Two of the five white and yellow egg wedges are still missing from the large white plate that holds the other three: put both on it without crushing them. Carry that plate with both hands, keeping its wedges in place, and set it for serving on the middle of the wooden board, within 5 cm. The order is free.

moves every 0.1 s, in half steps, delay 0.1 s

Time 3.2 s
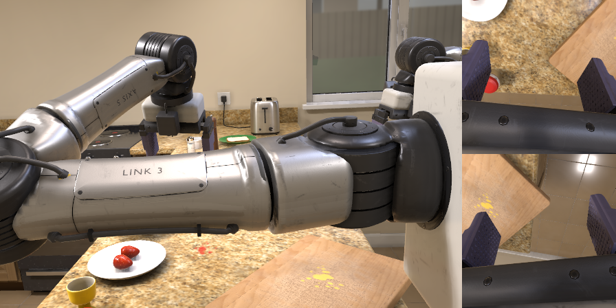C514 R585552454486599509597512522094e671525442 L474544423501595532598505483094e438534343

hold
B501500501
B503500504
B507500508
B511500513
B515500518
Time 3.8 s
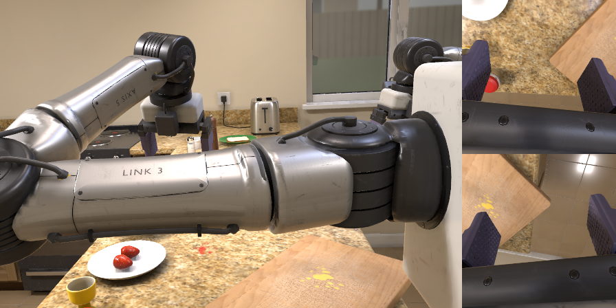C514 R584552455486599509597512523094e670525444 L473544423500595532599505484094e438534343

B518499522
B522498526
B526498530
B530498534
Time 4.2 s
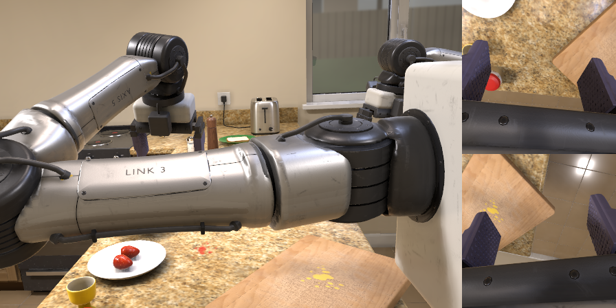C514 R578552461485599508595512529094e664525456 L469544423498595532599505491094e439534341

B533497537
B537495541
B541493545
B546491548
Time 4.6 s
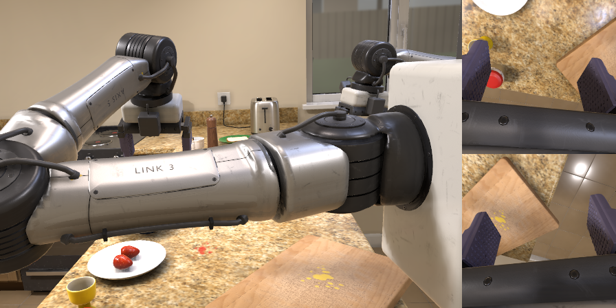C514 R567552473484599507591512539094e653525477 L463544424495595532600505501094e442534339

B549489550
B552486554
B555483557
B558480559
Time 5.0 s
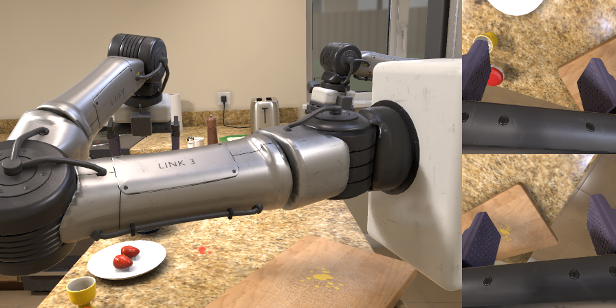C514 R553552489484599504585512552094e638525506 L457544425490595531599505516094e449534338

B561476561
B562472563
B563468565
B564464566
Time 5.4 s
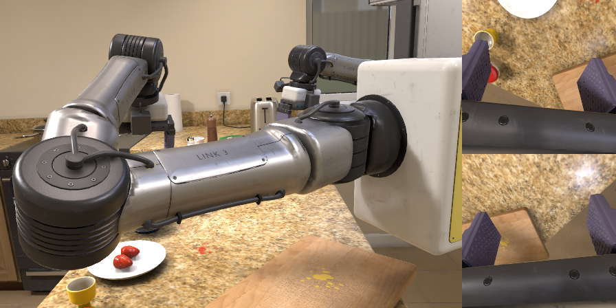C514 R537552508483599501574512566094e618525539 L454544428485595529594505533094e461534340

B564460567
B563456568
B561452568
B559449569
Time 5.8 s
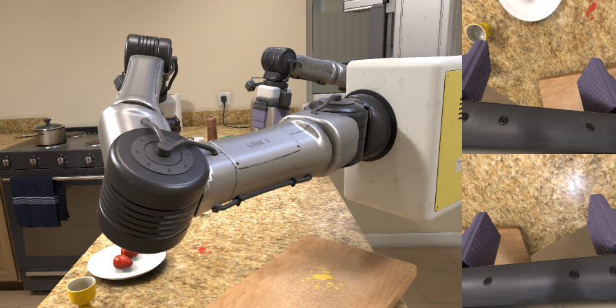C514 R521552526483599498560512579094e595524573 L456544432480595525586505551094e480534347

B556447568
B553444568
B550442568
B546440568
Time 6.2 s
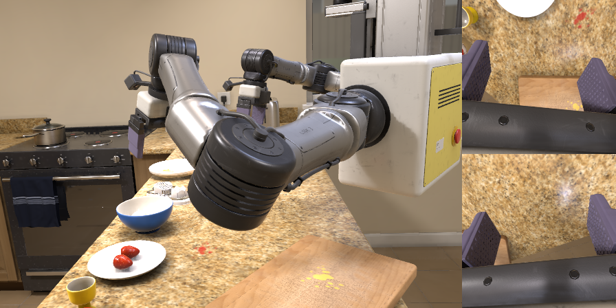C514 R509552543484599495543512589094e571525603 L463544437475595521574505567094e504534359

B542440566
B538440564
B533441562
B529442561
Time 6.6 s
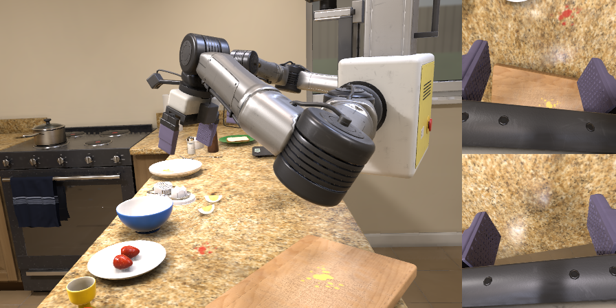C514 R500552555485599492525512596094e550525626 L475544443472595515560505580094e530534374

B525445559
B521447556
B517450553
B514452550
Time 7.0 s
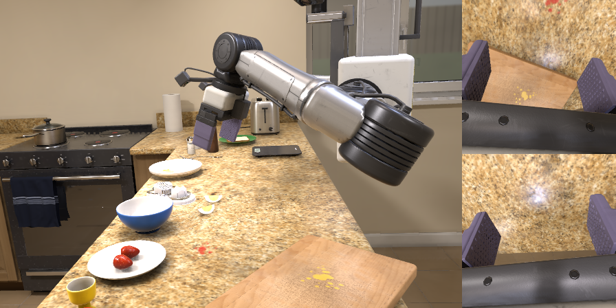C514 R495552564487599489508512599094e532525642 L490544449469595510545505589094e556534390

B512456547
B510460544
B507463541
B504467537
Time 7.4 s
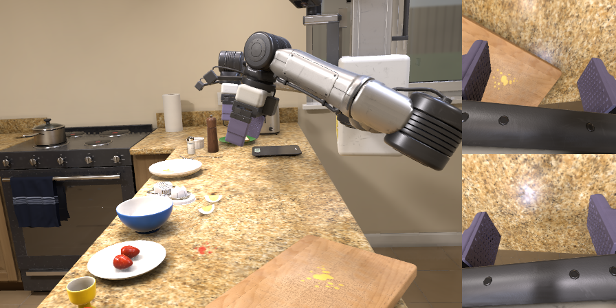C514 R493552568488599488494512599094e518525651 L504544454468595506533505594094e577534405

B503471533
B503475529
B502479525
B501482521
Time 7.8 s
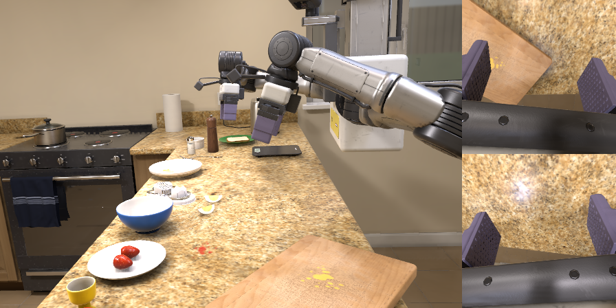C514 R493552570490599487485512598094e510525655 L516544457468595503523505597094e593534416

B500486516
B500490512
B500494508
hold
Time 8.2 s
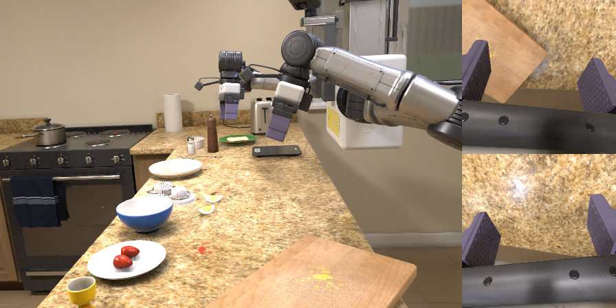C514 R493552571490599486480512597094e506525656 L522544459468595501518505598094e601534422

hold
hold
R504496504500496502500 L493506508500502500480
R511490511498492502500 L487514519502506502500
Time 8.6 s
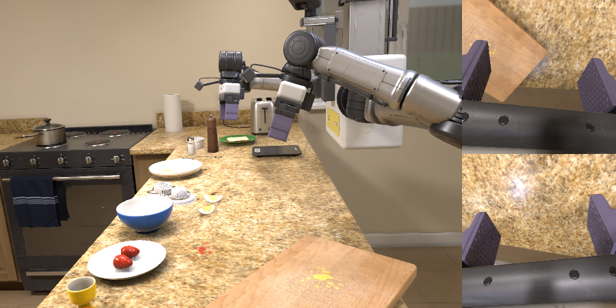C514 R493552570490599486479512597094e506525656 L522544459468595501518505598094e602534422

R523480522496486504500 L471524536504512504500
R534472530493478508500 L460536551504518504500
R543464537493472510500 L449546567506524504500
R547458541491468509500 L443550574506526506500
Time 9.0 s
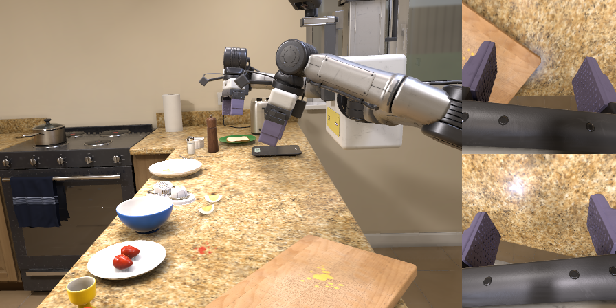C514 R498548574489598482469514594094e507524661 L517549466466594505525504597077e597533422

R549456544491466511500 L440552578506526506500
R551458546491466511500 L440554580506526506500
R553458546491466511500 L440554578508526507500
R553458546491466509500 L440552578507526509500
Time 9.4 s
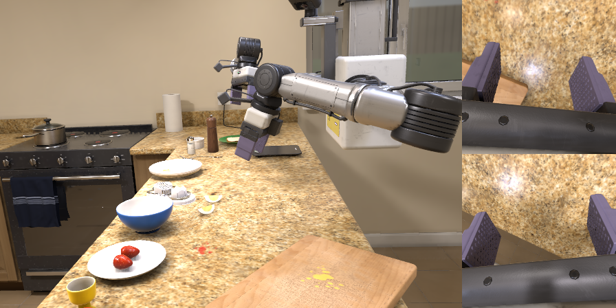C514 R508539583486595473446516583094e512522673 L505560482465592515543501590074e582533422

R551458544491466509500 L440552578507526509500
R553458544491466509500 L440554578506528506500
R553458544491466511500 L440552578506528506500
R553458546491466511500 L442552578508526507500e414516530
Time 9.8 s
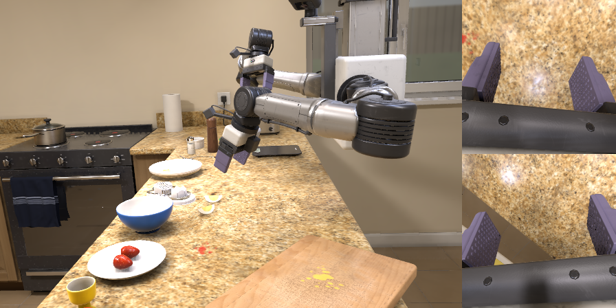C514 R520530592486592463427515566094e518521683 L493571498464590527559500580074e563536425

R553458546491466509500 L440554578508526507500e418518532
R553460544491466509500 L441552576505526508500e419526538
R547464539493470510500 L447546570505524508500
R542468535493474508500 L454540561506520506500
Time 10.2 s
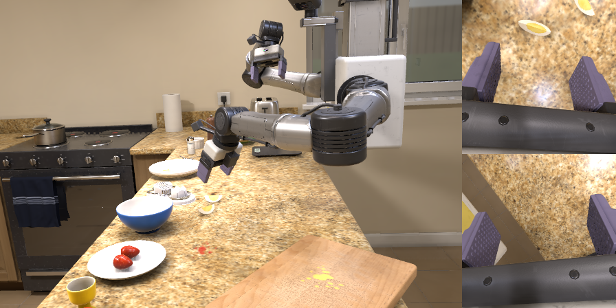C514 R531522602488588455412512545094e525521693 L481583515467587537574499567074e546541432

R528478524496482504500 L467530542504514504500
R517486515498488502500 L478518525502508502500
L489508509
R502498502498498500500
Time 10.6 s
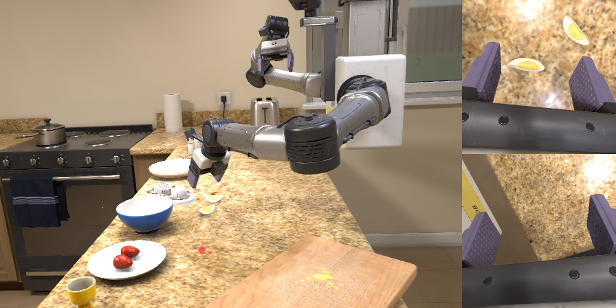C514 R537517607491586450406509532094e529522697 L474589525469584543581500559074e536545439

hold
R500500500500500500500
L500502500500500500497
L500510496500500500496
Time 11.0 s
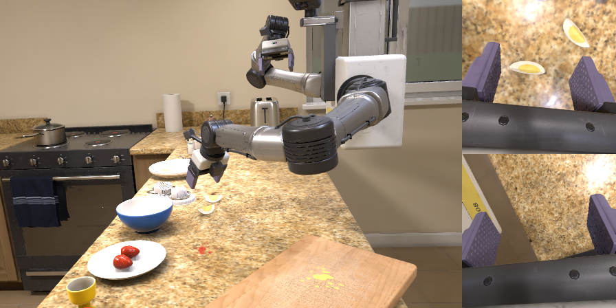C514 R538516607492586450405509531094e530522698 L473589525469584543581500559074e536546439

L501524492
L499546486
L499562484500498500497
L499564488
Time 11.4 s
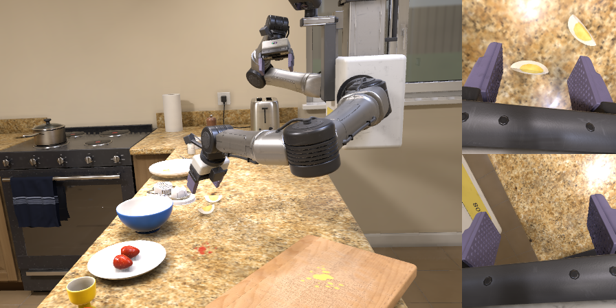C514 R538516607492586450405509531094e530522698 L473595523469584543581500559070e537548439

L500554494500498500497
L500540498
L500526500500500502497
L500514500
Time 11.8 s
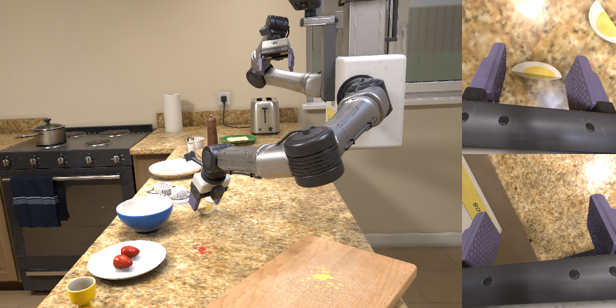C514 R538516607492586450405509531094e530522698 L473606522468584543580500560064e538552439

L500504500500500500497
hold
L500500500500500500497
L500500500
